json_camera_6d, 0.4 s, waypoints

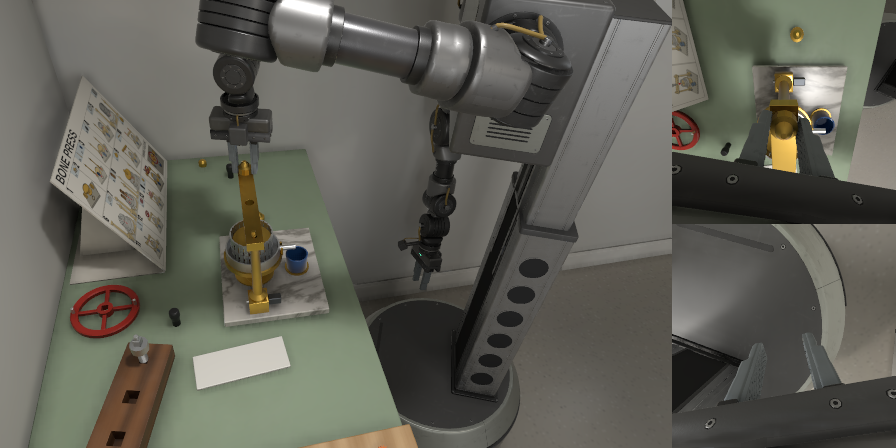R 269 185 1587, -13 87 47, -32 -49 81, 40. L -183 -116 996, -6 74 67, 100 6 2, 27. Base. Camera 1572, 6 -75 -66
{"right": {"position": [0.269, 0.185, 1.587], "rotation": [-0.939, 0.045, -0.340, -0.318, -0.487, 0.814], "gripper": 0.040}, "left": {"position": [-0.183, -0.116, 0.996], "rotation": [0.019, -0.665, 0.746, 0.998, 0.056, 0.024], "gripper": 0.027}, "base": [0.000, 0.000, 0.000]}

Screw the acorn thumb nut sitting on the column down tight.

{"right": {"position": [0.269, 0.185, 1.587], "rotation": [-0.939, 0.045, -0.340, -0.318, -0.487, 0.813], "gripper": 0.040}, "left": {"position": [-0.184, -0.117, 0.997], "rotation": [0.789, -0.374, 0.488, 0.612, 0.552, -0.566], "gripper": 0.000}, "base": [0.000, 0.000, 0.000]}
